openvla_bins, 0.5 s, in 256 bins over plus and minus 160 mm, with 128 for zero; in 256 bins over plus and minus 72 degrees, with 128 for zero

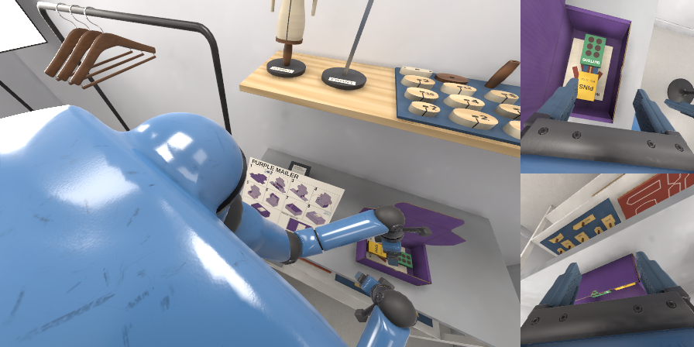R 402 409 630, 29 34 89, -71 -55 44, 85. L 488 283 643, 47 68 57, -36 73 -58, 85. Base. Head 54 52. Camera 1682, 0 -62 -79

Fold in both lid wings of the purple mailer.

128 128 128 128 128 128 229 128 128 128 128 128 128 230 165 27 137 128 128
